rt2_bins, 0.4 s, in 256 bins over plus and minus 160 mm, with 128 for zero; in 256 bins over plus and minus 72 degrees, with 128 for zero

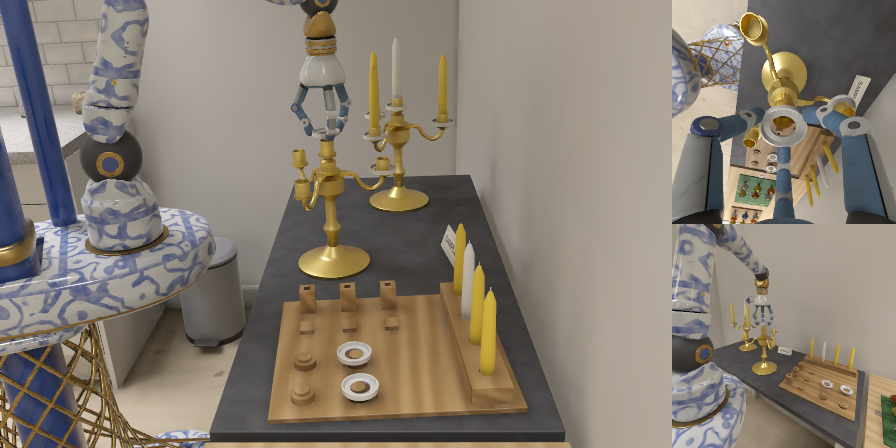R 471 -44 299, -1 -1 -100, 81 -59 0, 50, tips 0 -33 146, 27 16 146, -30 17 146. Base. Camera 74 -1270 653, 29 87 -40, 94 -34 -6

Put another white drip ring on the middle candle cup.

0 129 128 122 128 127 128 192 128 128 128 128 128 128 128 128 128 128 128 128
